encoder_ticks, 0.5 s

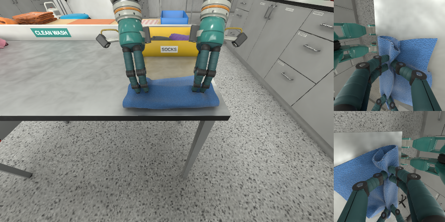R joints 96 33 -105 66 130 -76 -140, 450 -86 848, -43 11 -90, -90 0 43, 0, tips 0 -12 147, 12 4 148, -12 6 147. L joints 95 30 -105 61 131 -77 -140, 453 69 845, -44 -11 -89, 90 0 -44, 2, tips 0 11 146, 12 -8 148, -12 -7 148. Torso joints 483. Base. Head 0 48. Camera 187 0 1037, 67 0 -74, 0 -100 0
3136,2426,848,2797,3531,1185,455,0,0,-12,147,12,4,148,-12,6,147,3130,2386,856,2746,3540,1167,450,2,0,11,146,12,-8,148,-12,-7,148,483,0,0,2048,2048,2593

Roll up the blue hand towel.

3149,2461,847,2885,3512,1223,498,0,0,3,140,12,-8,142,-12,-4,143,3146,2425,855,2844,3522,1210,500,0,0,-2,140,12,4,142,-12,5,143,483,0,0,2048,2047,2593
